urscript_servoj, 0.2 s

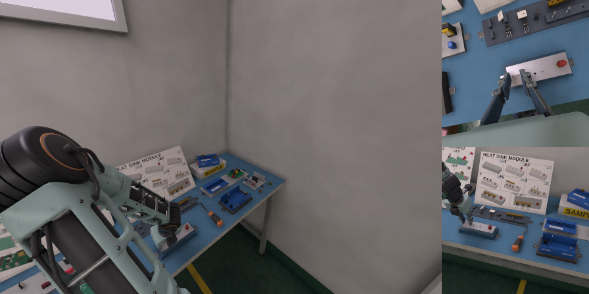R joints -13 36 -53 140 111 35 64, 404 -214 914, 43 -13 -89, -30 -95 0, 26. Torso joints 399. Base. Camera -33 55 1569, 46 -78 -42, -86 -50 0
servoj([-0.2230, 0.6341, -0.9209, 2.4377, 1.9427, 0.6098, 1.1172])
rq_move(207)
set_torso([0.399])
set_base([0.000, 0.000, 0.0000])

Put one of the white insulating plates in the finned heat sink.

servoj([-0.2070, 0.5893, -0.9074, 2.3730, 1.7588, 0.5461, 1.2875])
rq_move(208)
